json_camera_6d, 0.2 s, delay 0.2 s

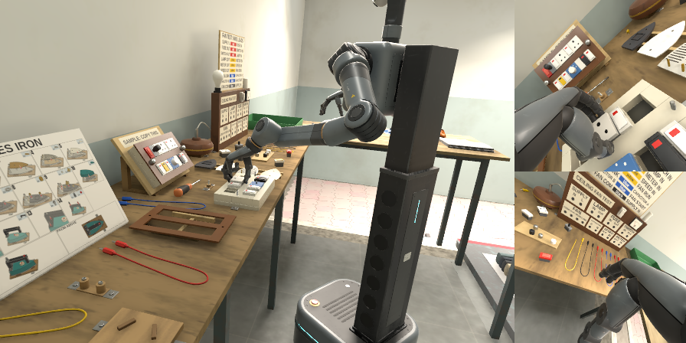R 412 -319 1868, -5 96 28, -83 -19 52, 96, tips 17 -13 122, 29 106 123, 6 107 125, -18 107 121. L -74 25 1253, -7 96 26, 96 14 -26, 42, tips 16 -15 124, 26 -74 125, 6 -73 125, -14 -42 56. Base. Camera 463, 6 -95 -30
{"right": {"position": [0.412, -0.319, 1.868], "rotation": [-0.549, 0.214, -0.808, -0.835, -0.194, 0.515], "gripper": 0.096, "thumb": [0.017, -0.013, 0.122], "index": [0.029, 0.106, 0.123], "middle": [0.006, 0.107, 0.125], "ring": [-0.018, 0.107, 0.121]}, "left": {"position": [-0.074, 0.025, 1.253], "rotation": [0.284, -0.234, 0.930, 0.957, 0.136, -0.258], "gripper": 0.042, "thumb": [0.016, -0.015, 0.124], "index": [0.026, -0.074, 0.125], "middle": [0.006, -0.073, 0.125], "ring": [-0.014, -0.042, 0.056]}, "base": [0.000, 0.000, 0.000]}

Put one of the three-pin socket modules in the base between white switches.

{"right": {"position": [0.412, -0.319, 1.868], "rotation": [-0.549, 0.214, -0.808, -0.835, -0.194, 0.515], "gripper": 0.096, "thumb": [0.017, -0.013, 0.122], "index": [0.029, 0.106, 0.124], "middle": [0.006, 0.106, 0.125], "ring": [-0.018, 0.107, 0.121]}, "left": {"position": [-0.074, 0.021, 1.252], "rotation": [0.285, -0.234, 0.930, 0.956, 0.136, -0.259], "gripper": 0.052, "thumb": [0.016, -0.009, 0.124], "index": [0.027, -0.081, 0.124], "middle": [0.006, -0.081, 0.125], "ring": [-0.014, -0.041, 0.058]}, "base": [0.000, 0.000, 0.000]}
